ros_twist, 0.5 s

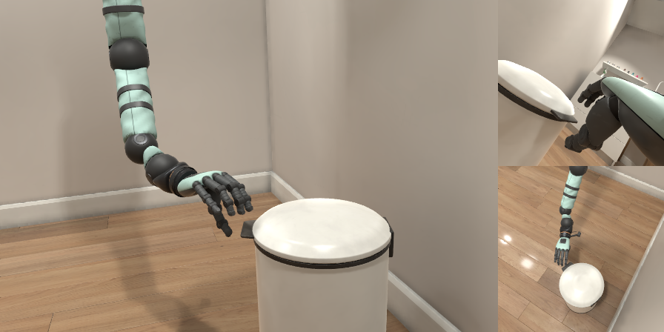R 430 98 373, 71 23 -67, 63 20 75, 68, tips 15 5 125, 24 88 125, 5 89 125, -14 88 122, -36 85 110. Base. Camera 1151 -156 688, -89 36 -27, 38 92 -5

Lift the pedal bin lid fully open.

twist: {linear: {x: 0.021, y: 0.018, z: -0.007}, angular: {x: 0.00, y: 0.00, z: 0.00}}
gripper: {position: 0.068}
thumb: {thumb_x: 0.000, thumb_y: 0.000, thumb_z: 0.000}
index: {index_x: 0.000, index_y: 0.000, index_z: 0.000}
middle: {middle_x: 0.000, middle_y: 0.000, middle_z: 0.000}
ring: {ring_x: 0.000, ring_y: 0.000, ring_z: 0.000}
little: {little_x: 0.000, little_y: 0.000, little_z: 0.000}
cmd_vel: {linear: {x: 0.000, y: 0.000}, angular: {z: 0.000}}
